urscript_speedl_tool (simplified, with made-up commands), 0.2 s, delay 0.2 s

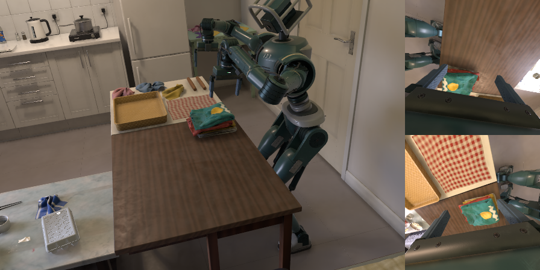R -25 585 1870, -11 99 -11, 99 12 10, 110. L 45 584 1435, -16 99 6, -94 -13 -31, 110. Base. Camera 1656, -4 48 88, 100 9 0

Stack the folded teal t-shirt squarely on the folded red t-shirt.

halt
